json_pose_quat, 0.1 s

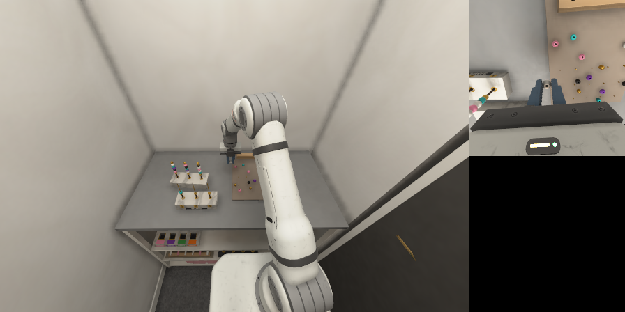R 627 150 987, 1 0 -100, 0 -100 0, 17. Base. Camera 6 148 1617, 72 -2 -69, -3 -100 0
{"arm": {"position": [0.627, 0.150, 0.987], "rotation": [0.002, 1.000, 0.000, 0.003], "gripper": 0.017}, "base": [0.000, 0.000, 0.000]}

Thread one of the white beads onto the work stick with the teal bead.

{"arm": {"position": [0.597, 0.193, 1.004], "rotation": [0.001, 1.000, 0.000, 0.001], "gripper": 0.015}}
